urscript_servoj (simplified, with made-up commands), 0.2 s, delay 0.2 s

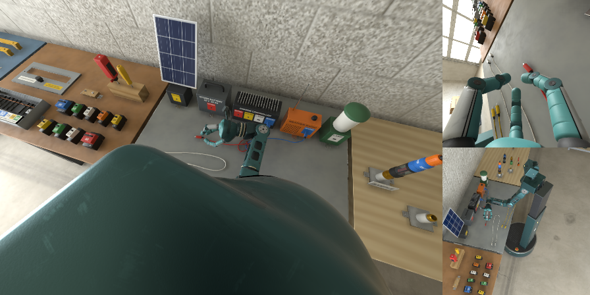R joints -22 18 71 98 -102 91, 316 343 65, -48 70 -53, 30 -44 -85, 24, tips 0 -20 152, 17 10 153, -18 11 152. Torso joints 646. Base. Head 41 64. Camera 76 41 720, 33 29 -90, 66 -75 0
servoj([-0.3895, 0.3093, 1.2428, 1.7120, -1.7838, 1.5839])
rq_move(214)
set_thumb([0.000, -0.020, 0.152])
set_index([0.017, 0.010, 0.153])
set_middle([-0.018, 0.011, 0.152])
set_torso([0.646])
set_base([0.000, 0.000, 0.0000])
set_head([0.7227, 1.1204])

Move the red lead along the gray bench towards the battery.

servoj([-0.4463, 0.3758, 1.0233, 1.6848, -1.7462, 1.4204])
rq_move(239)
set_thumb([0.000, -0.014, 0.150])
set_index([0.008, 0.004, 0.149])
set_middle([-0.010, 0.005, 0.149])
set_base([0.000, 0.000, -0.0001])
